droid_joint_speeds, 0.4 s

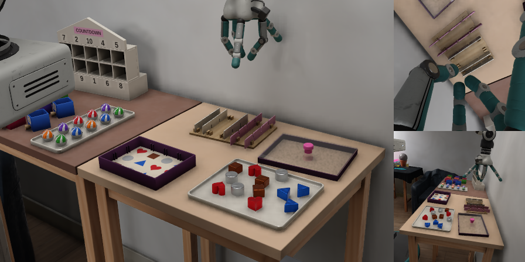R joints 14 56 67 0 57 -99, 717 -164 217, 0 0 -100, 9 100 0, 16, tips 0 -16 147, 109 -35 132, 9 13 146, -9 13 146, -113 -36 129. Torso joints 826. Camera -480 -670 613, 80 43 -42, 46 -89 -4

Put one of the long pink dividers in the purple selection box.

[0.00, -0.02, 0.01, 0.00, 0.01, 0.00, 0.90, 0.000, 0.000, 0.000, 0.000, 0.000, 0.000, 0.000, 0.000, 0.000, 0.000, 0.000, 0.000, 0.000, 0.000, 0.000, -0.097]
